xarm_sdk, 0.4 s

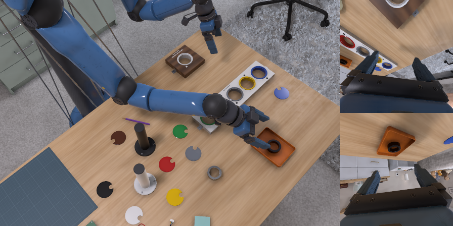R 747 -253 118, 78 8 -62, -10 99 0, 94. L 524 117 121, 33 -8 -94, 1 100 -8, 94. Base. Camera 599 -768 1059, -17 48 -86, 97 23 -6
right.set_servo_cartesian([747.5, -253.2, 118.2, -179.9, 51.8, -174.0])
right.set_gripper_position(850)
left.set_servo_cartesian([524.3, 116.9, 121.1, -175.4, 19.5, -179.2])
left.set_gripper_position(850)
base.move(0.0, 0.0, 0.0)

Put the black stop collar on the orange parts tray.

finish()
